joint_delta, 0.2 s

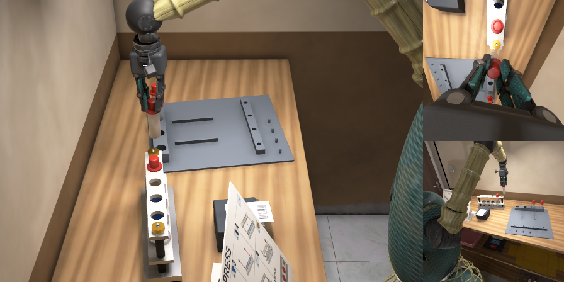R joints 141 2 31 80 -22 -68 109, 815 10 300, 0 0 -100, 97 24 0, 23. Torso joints 588. Base. Camera 200 1129 1088, 31 -75 -59, -93 -37 -2

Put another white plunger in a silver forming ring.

R516473520500520491524478 B500500500
